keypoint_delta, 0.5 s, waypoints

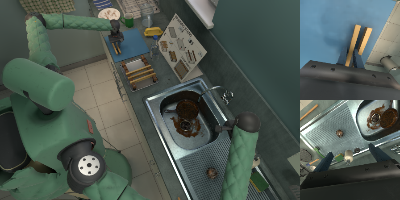R 367 920 300, 0 100 0, -16 0 99, 110. L -257 1241 1195, 0 100 0, -92 0 -39, 20. Base. Camera 2140, 0 87 49, 100 0 0

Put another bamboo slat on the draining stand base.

R500500499501500501499500501 L500500500518499508482499493 B500500500
